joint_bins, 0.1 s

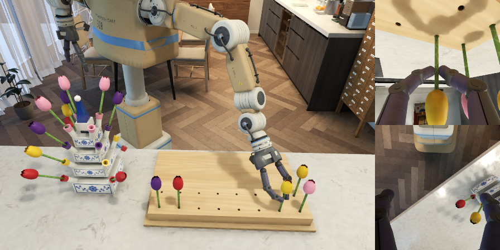R joints 116 -16 -89 87 -85 26 104, 282 37 340, 0 0 -100, 0 100 0, 126, tips 0 -74 146, 0 74 147. L joints 15 91 -96 65 8 -19 68, 129 883 114, 24 70 -67, -95 32 0, 3, tips 0 9 147, 0 -11 147. Torso joints 740. Base. Camera 678 1019 714, -59 -57 -57, -69 73 0

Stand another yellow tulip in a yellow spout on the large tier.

128 128 128 128 128 128 128 255 128 128 128 128 128 128 128 129 128 129 128 128 128 0 128 126 128 128 128 128 128 128 128 128
